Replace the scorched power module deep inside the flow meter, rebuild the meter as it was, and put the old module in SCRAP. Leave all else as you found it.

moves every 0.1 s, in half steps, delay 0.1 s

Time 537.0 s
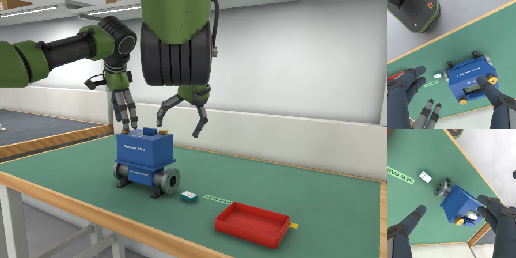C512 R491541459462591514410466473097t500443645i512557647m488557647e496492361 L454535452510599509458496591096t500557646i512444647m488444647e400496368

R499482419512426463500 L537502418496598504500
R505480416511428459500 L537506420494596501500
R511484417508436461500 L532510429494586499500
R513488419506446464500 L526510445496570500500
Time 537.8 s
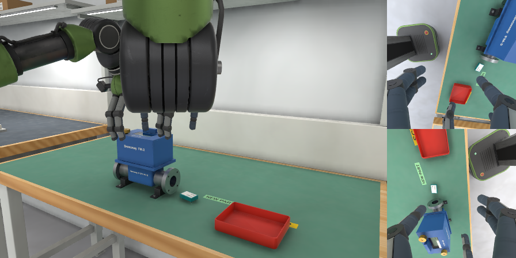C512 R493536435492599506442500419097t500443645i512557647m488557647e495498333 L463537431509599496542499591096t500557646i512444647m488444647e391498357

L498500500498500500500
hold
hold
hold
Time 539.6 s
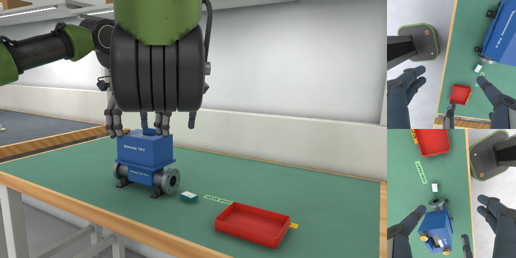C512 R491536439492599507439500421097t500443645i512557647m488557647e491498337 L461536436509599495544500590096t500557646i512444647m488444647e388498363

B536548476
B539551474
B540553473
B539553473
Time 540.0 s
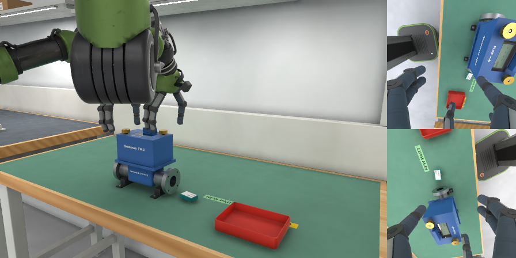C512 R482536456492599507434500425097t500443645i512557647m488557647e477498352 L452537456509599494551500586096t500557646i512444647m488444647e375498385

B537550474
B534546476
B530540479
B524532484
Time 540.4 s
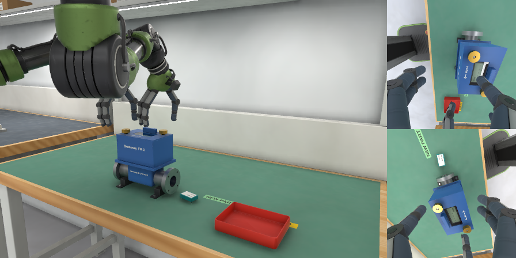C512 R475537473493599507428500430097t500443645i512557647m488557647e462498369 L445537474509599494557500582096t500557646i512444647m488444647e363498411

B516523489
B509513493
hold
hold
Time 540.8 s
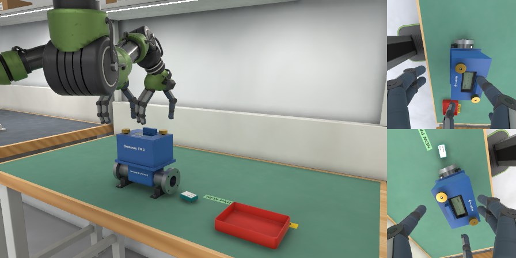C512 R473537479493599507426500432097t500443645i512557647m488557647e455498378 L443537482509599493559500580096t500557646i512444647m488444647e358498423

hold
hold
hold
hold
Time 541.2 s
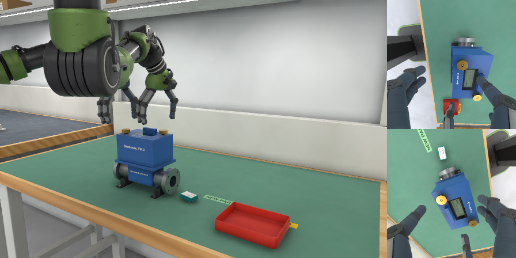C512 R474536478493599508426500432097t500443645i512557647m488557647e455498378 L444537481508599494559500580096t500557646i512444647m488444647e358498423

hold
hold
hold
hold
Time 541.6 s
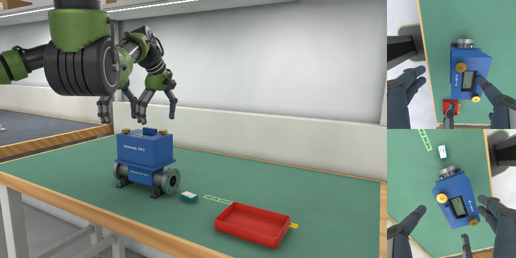C512 R473537479493599508426500432097t500443645i512557647m488557647e455498378 L443537482508599493559500580096t500557646i512444647m488444647e358498423

hold
hold
R496520500 L496522500
R494542499 L492544499
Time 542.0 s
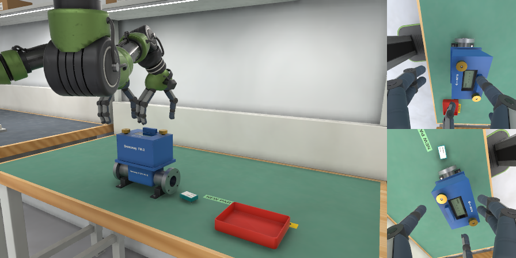C512 R474537479493599508426500432097t500443645i512557647m488557647e455498378 L444537481508599493559500580096t500557646i512444647m488444647e358498423

R492558497 L490558497500498500500
R492554499 L490556497
R494536497 L494538495
R496516500500498500500 L496518498
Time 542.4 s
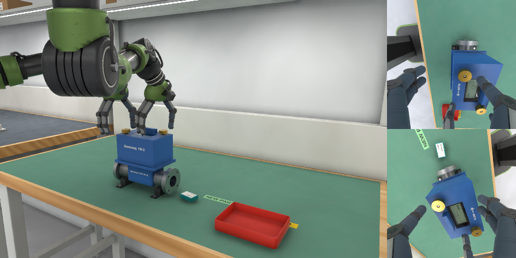C512 R473546479493599507426500432097t500443645i512557647m488557647e455498377 L442546481508599493559500581096t500557646i512444647m488444647e356498422

R498504498
hold
hold
R480498496502500500500 L481500490
R460498494 L462500484502500500500
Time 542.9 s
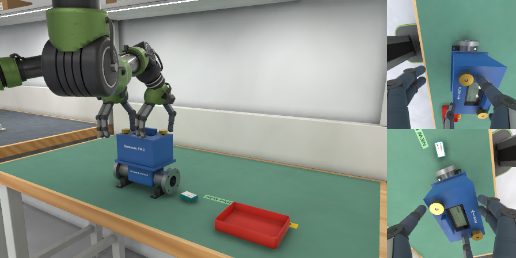C512 R472547479493599507427500432097t500443645i512557647m488557647e455498377 L442548481508599493559500581096t500557646i512444647m488444647e356498422

R448490494 L452500478
R449482492 L458498479
R458482481 L469500472t500498500
R470492466 L478500463t500494501
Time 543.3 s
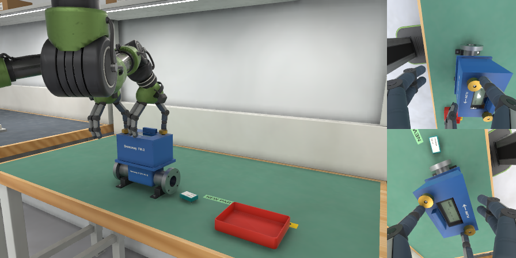C512 R465546478493599508427500432099t500441645i512557647m488557647e455498376 L436548479509599495559499581102t500563645i512444647m488444647e350498418

R489506454 L495498457t500493501
R507514453 L511498453t500491501
R527514461 L533498461t500491501
R541508474 L547500473t500494500
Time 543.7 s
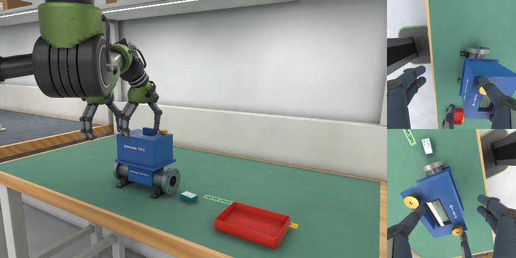C512 R462546471493599508427500432097t500442645i512557647m488557647e455498368 L433548473509599495557499582095t500556646i512444647m488444647e346497416

R545504495 L547500497t500499500
R541502511 L539500514t500503500
R529502525t500495500 L523500529t500505500
R516500534t500493499 L510500535t500506500
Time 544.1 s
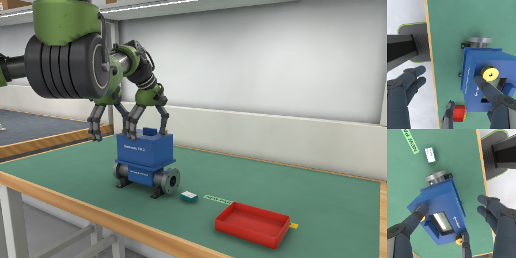C512 R469547469493599508427500432092t500447646i512557647m488557647e454498367 L440548471508600494559500581092t500553646i512444647m488444647e350498418

R502498538t500493499 L494500536t500507499
R490498535t500494499 L482500534t500507499
R479496530 L471500525
R469494523 L464498516
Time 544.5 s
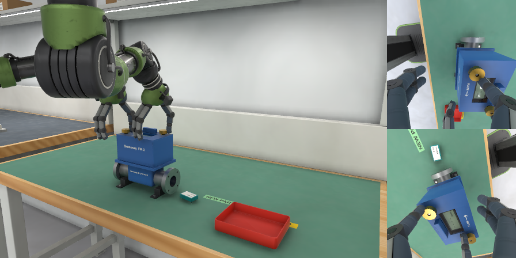C512 R471547476493599508427500432101t500438645i512557647m488557647e455498374 L441548478508599494560500580100t500561645i512444647m488444647e353498420

R462486514t500502500 L462498502t500499500
R460480501t500503501 L463498490t500497500
R462482482 L471498475
R472492467t500503501 L480500464t500495501
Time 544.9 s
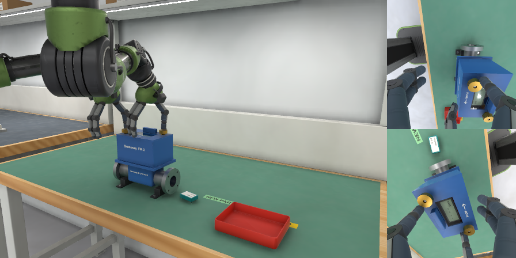C512 R464545478493599508427500432100t500440645i512557647m488557647e455498375 L435548479509599494559500581102t500563644i512444647m488444647e349498417

R489506456t500502500 L497500457t500493501
R507514455 L513500455t500492502
R527516461 L533498461t500492502
R541510474 L547500475t500495501
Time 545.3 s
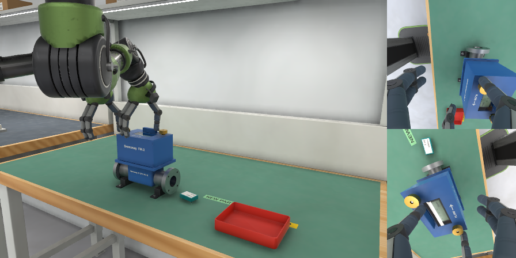C512 R461546472493599508427500432097t500442646i512557647m488557647e455498370 L432547474508600495557499582097t500558645i512444647m488444647e345497415

R547504493 L547500497t500499500
R541500511 L539500514t500502500
R529500525t500495500 L523498529t500505499
R514498534t500494499 L510500535t500506499
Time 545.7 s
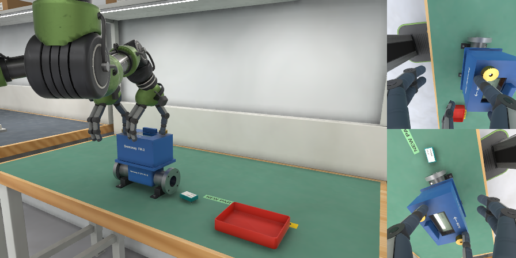C512 R469547469492599508427500432093t500446646i512557647m488557647e454498367 L440548471508600495559500581092t500553646i512444647m488444647e350498418

R500498536t500494499 L494498536t500507499
R488498535t500495499 L482500534t500508499
R476496532 L469500527t500505499
R469494525 L464500516
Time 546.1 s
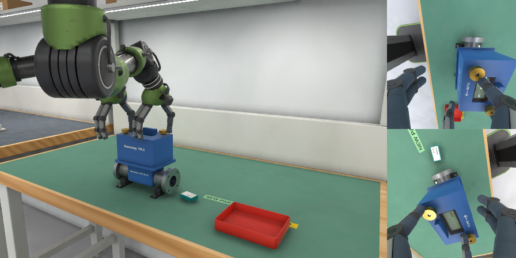C512 R471547475493599508426500432101t500439645i512557647m488557647e455498374 L441547477508599494560500580100t500561645i512444647m488444647e353498420

R460486514t500502501 L462498502t500499500
R458480501t500503501 L463498490
R462482484t500504501 L471498475t500496501
R474492467 L482498466t500495501
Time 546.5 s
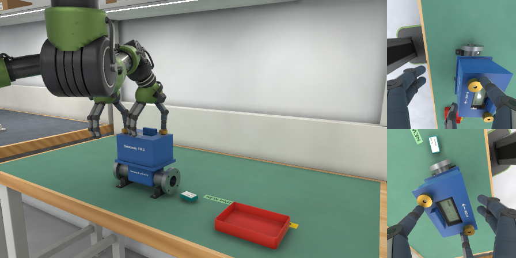C512 R464545478493599508427500432100t500440645i512557647m488557647e455498375 L434547479509599494559500581102t500563644i512444647m488444647e349498417

R491506457t500502500 L497498457t500493501
R507516455 L513500455t500492501
R524516462 L533498461
R541512472 L547500475t500495501
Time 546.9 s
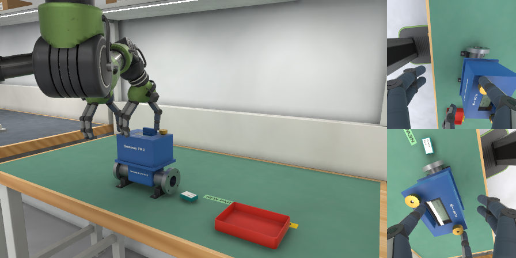C512 R462546472493599508427501431098t500442646i512557647m488557647e455498368 L433547473509599495557499582096t500556645i512444647m488444647e346497416

R547504493 L549500497t500500501
R543500509500502500500 L539500514
R529500525t500495499 L525500529t500505500
R516498534t500494499 L508500535t500505499
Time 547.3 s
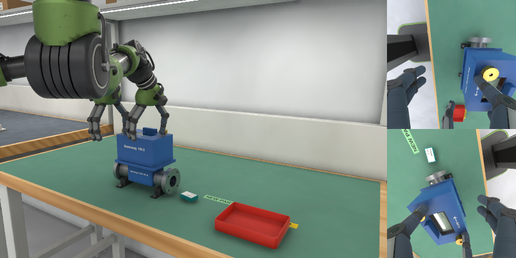C512 R469547469492599508427500432093t500447646i512557647m488557647e454498367 L440547471508600495559500581092t500553646i512444647m488444647e350498418

R500498536t500494499 L494500536t500506499
R490498533t500494499 L482500532t500507499
R485496524 L479500522t500504499
hold
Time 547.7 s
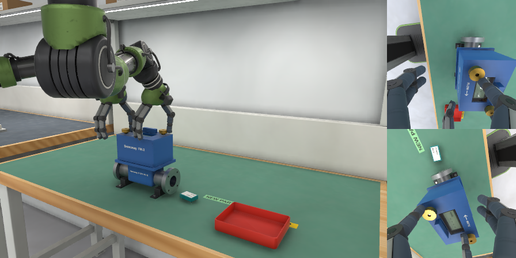C512 R471547474493599508426500433100t500440645i512557647m488557647e455498373 L442547477508599494560500580098t500559646i512444647m488444647e353498420

Rt500502501 Lt500499500
R496498498t500503501 Lt500498500
Rt500504501 Lt500497500
R498500498t500505501 L498498498t500496501
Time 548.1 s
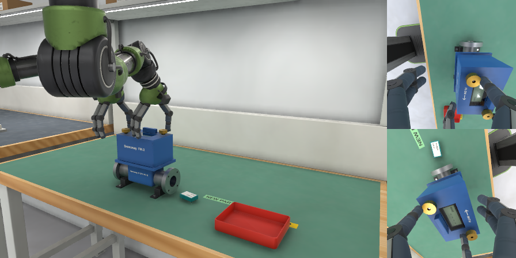C512 R469547476493599508426500432102t500437645i512557647m488557647e455498374 L440547478508599494559500581101t500562645i512444647m488444647e353498420

R489498505t500506501 L490498501t500494501
R479498512t500507501 L477498503t500494501
R467490510t500507501 L468498498t500494501
R458482501t500507501 L463498490t500493501
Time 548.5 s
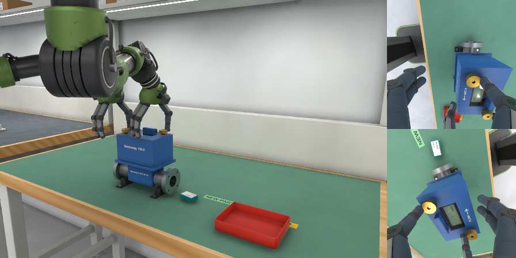C512 R468547478493599508426500432100t500439645i512557647m488557647e455498375 L438547479508599494559500581101t500562645i512444647m488444647e351498419

R458482483t500507501 L466498476t500492501
R468490464t500507501 L476500463t500491501
R487504454t500501500 L493498455t500490502
R507514453t500497500 L511498455t500492501
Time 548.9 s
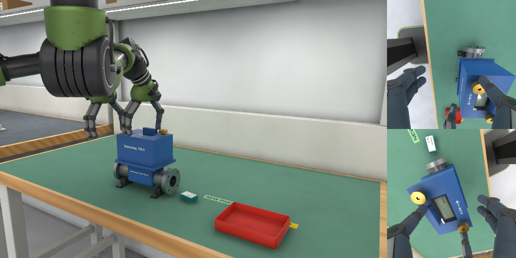C512 R462545476493599508426500432094t500446646i512557647m488557647e455498373 L433547477508599494558500581099t500560645i512444647m488444647e347498416

R528516463 L532498463
R541510478 L542500481t500499500
R543504497 L542500501t500504500
R539500510t500496499 L534500516t500505500
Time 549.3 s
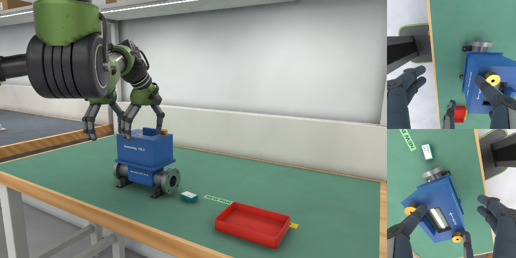C512 R466547469493599508427500432093t500447646i512557647m488557647e454498367 L438547470508600495559499581092t500552646i512444647m488444647e349498418

R527500525t500494499 L521500527
R516500534t500493499 L510498535t500507499
R502498536t500493499 L496498536t500508499
R490498537t500493498 L482500536t500509499
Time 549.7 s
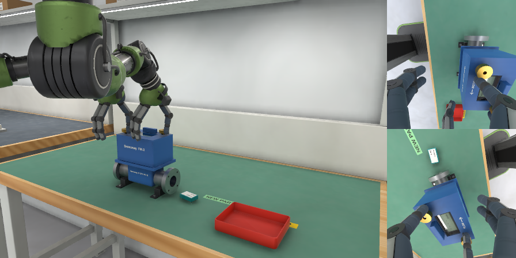C512 R471547472493599508426500433095t500444646i512557647m488557647e454498371 L442547474508599494560500580093t500554646i512444647m488444647e353498420

R476496534t500496499 L469500529t500506499
R469494527 L462500518t500502499
R460486514t500501500 L462498502t500499500
R458480501t500502500 L465498488t500498500
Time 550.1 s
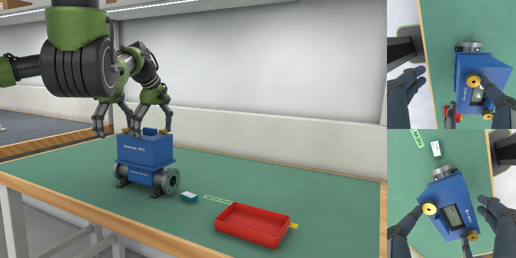C512 R469547478493599508426500433102t500438644i512557647m488557647e455498375 L439547479508599494559500581102t500562645i512444647m488444647e352498419

R464482482t500503501 L473496475t500496501
R474492467t500503501 L482498466t500495501
R491506457t500503501 L497498459t500493501
R507514455 L513500455t500492501
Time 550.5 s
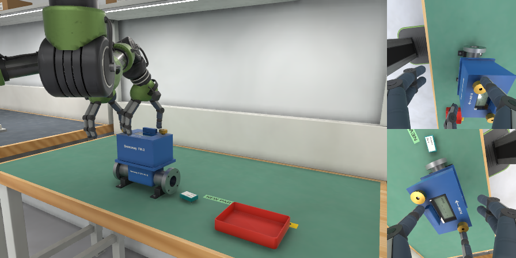C512 R462545476493599508426500432099t500440645i512557647m488557647e455498373 L433547477508600495558500581103t500564644i512444647m488444647e347498416

R527514461 L533498461t500492501
R542512470 L547500473t500495501
R549508489 L549500495
R543504509 L541500515t500501500
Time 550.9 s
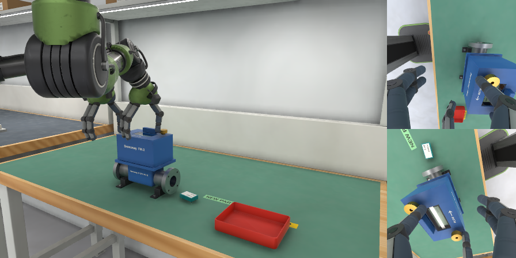C512 R465547469493599508427500432095t500445646i512557647m488557647e454498367 L437547470509599495558499581093t500554646i512444647m488444647e348498418

R529500525 L523500529t500504500
R514500534t500496499 L508500535t500504500
R500498536t500495499 L492500535t500506500
R488498535t500495499 L480500532t500506499
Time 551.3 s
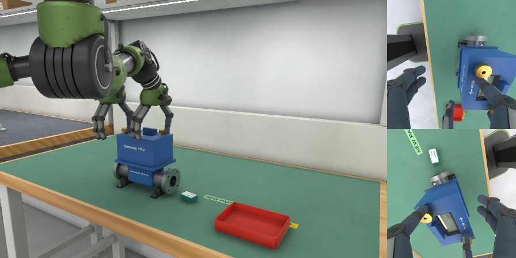C512 R471547471493599508426500433095t500445646i512557647m488557647e454498370 L442547474508599494559500581093t500554646i512444647m488444647e352498420

R478496532 L471500525
R469494527 L464500516
R460486516t500502501 L462498502t500498500
R455480503t500504501 L461498490t500497500
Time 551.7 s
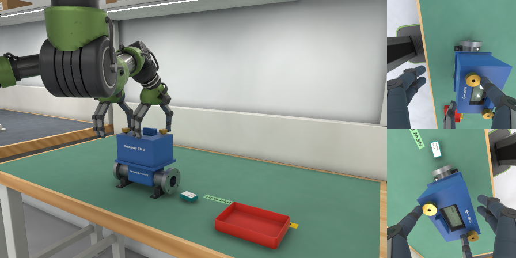C512 R468547478493599508426500433101t500438645i512557647m488557647e455498376 L438547479508599494559500581101t500562645i512444647m488444647e351498419

R462482482t500504501 L471498475t500496501
R472490467 L478500463t500494501
R489506454 L495498457t500493501
R507514455 L511498455t500491502
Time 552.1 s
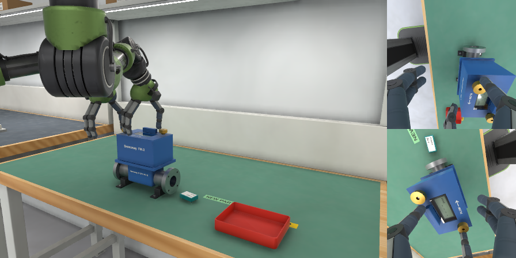C512 R462544476493599508426500432098t500442646i512557647m488557647e455498373 L433547477508599495558500581102t500563644i512444647m488444647e347498416

R526516463 L533498461
R541510474 L545500475t500495501
R547506491 L547500495t500500499
R543500509 L539498514t500502500
